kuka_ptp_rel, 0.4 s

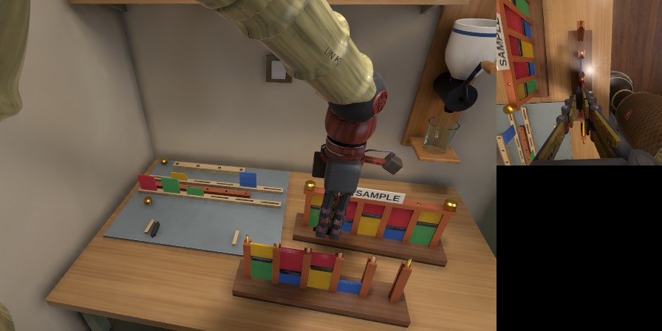R joints 7 2 30 96 1 52 -128, 545 -57 1038, -1 2 -100, -87 -50 0, 13. Torso joints 217. Base. Camera 119 -228 1490, 61 55 -57, 66 -75 -2

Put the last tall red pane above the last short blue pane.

PTP_REL {A1 4.82, A2 4.92, A3 0.37, A4 -3.82, A5 -0.39, A6 -1.45, A7 -4.07}
GRIP(8.0)
